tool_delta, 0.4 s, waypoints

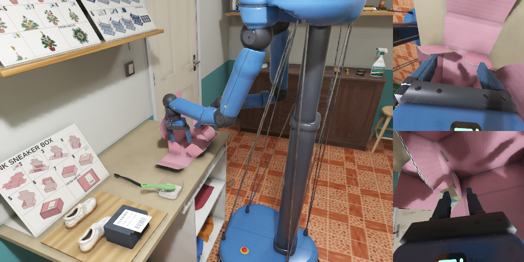R -7 701 1440, -55 74 38, -58 -2 -81, 38. L -105 705 1272, 19 98 -3, -89 18 42, 94. Base. Camera 807, -1 46 89, 100 3 0

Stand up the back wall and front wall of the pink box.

R518471484487511492500 L500500503501500500501 B500499500
